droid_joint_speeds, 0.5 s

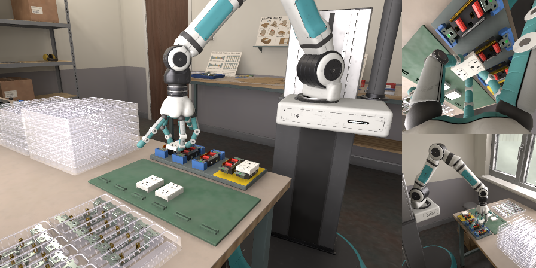R joints 46 25 112 0 43 -127, 404 -353 823, 1 0 -100, 16 99 0, 43, tips 0 -29 146, 118 -38 124, 17 24 147, -17 24 147, -119 -38 123. Torso joints 573. Base. Camera 1071 61 1103, -85 -43 -30, -45 89 0

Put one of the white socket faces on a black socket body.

[0.09, -0.13, 0.25, 0.02, -0.12, -0.12, 0.83, 0.000, 0.000, 0.000, 0.000, 0.000, 0.000, 0.000, 0.000, 0.000, 0.000, 0.000, 0.000, 0.000, 0.000, 0.000, 0.000, 0.000, 0.000, 0.000]
